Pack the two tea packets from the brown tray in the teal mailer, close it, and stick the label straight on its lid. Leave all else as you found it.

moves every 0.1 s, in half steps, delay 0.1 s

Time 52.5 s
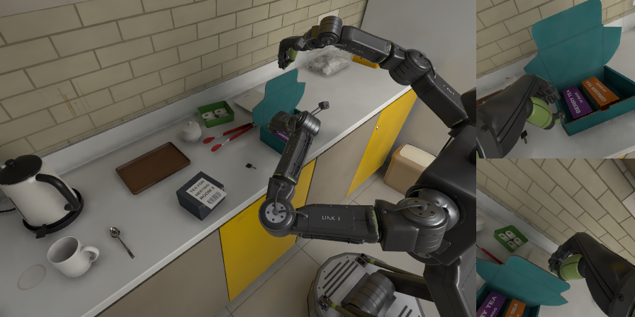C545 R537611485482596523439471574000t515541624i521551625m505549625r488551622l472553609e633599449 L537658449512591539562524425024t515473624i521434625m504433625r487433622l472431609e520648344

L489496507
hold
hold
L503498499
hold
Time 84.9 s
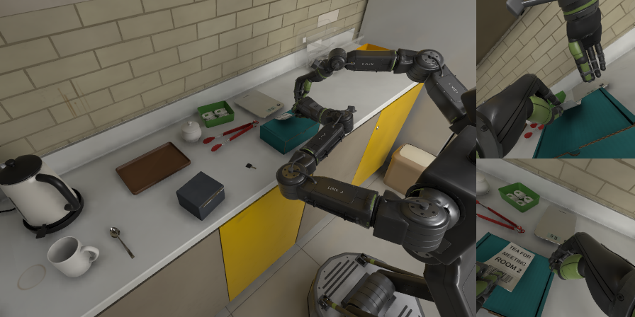C545 R561658498481595474438508578000t515543624i521553626m504550625r488551622l472553610e659607469 L555656472458574552546567442000t515463624i517451625m506456569r490459561l479460555e535650375

hold
hold
hold
hold
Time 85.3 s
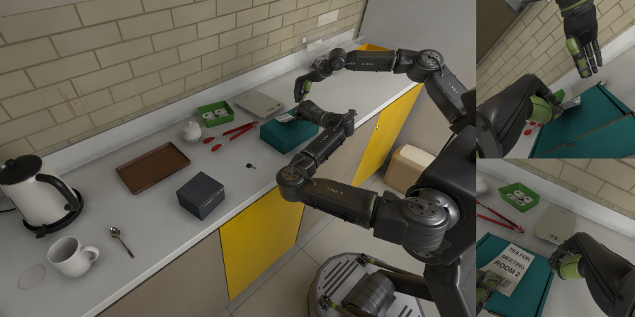C545 R561658499481595474438508578000t515543624i521553626m504550625r488551622l472553610e659607469 L555658471458574552546567441000t515463624i517451625m506456569r490459561l479460555e535651375

hold
L499496497
L498496496
Rt501503499
hold
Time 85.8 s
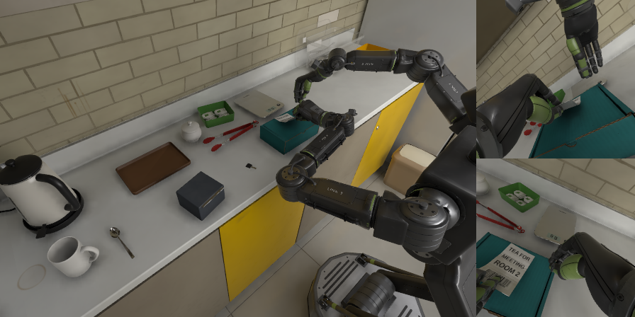C545 R561658499481595474438508578000t515543624i521553626m504550625r488551622l472553610e659607469 L555658471458575552546567442000t515463624i517451625m506456569r490459561l479460555e535651375

hold
R490502489 L503500495505496496500
R480506478501500498500 L505502492507492493500
R475508472 L506506490506490490500
